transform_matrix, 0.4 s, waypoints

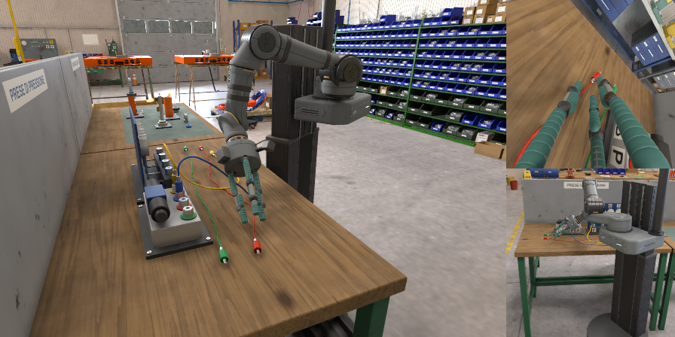R 143 -599 49, 64 -51 -57, 45 -35 82, 36. Base. Camera 553 -1135 432, -57 74 -36, 80 61 -1
matrix: 0.624 0.448 0.641 0.143 0.782 -0.353 -0.514 -0.599 -0.004 0.821 -0.571 0.049; gripper: 0.036
base: 0.000 0.000 0.000

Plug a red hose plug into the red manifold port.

matrix: 0.647 0.437 0.625 0.153 0.763 -0.367 -0.533 -0.610 -0.003 0.821 -0.570 0.046; gripper: 0.024
